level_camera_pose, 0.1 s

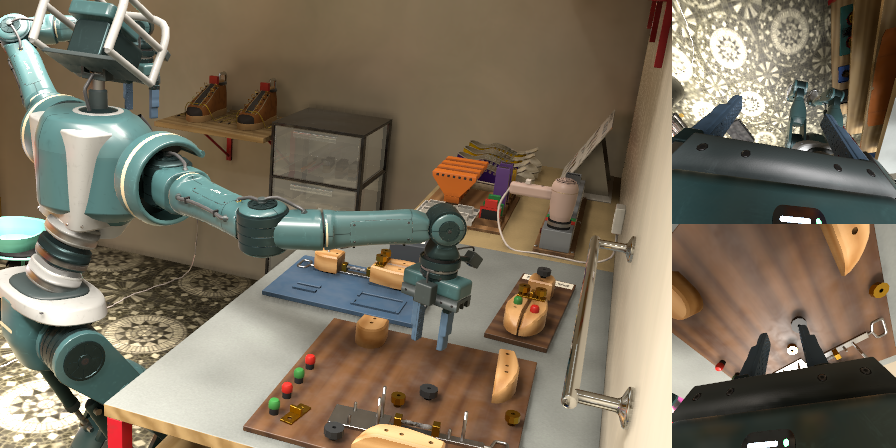R 209 618 1230, -1 100 -1, 78 1 -63, 41. L -473 412 2006, 0 100 0, 70 0 -72, 110. Base. Camera 728, 2 32 95, 100 -7 0
R552655558499600499578501437041 L382603752500600500570500428110 B500500500

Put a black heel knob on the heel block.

R553662551499600499580500440041
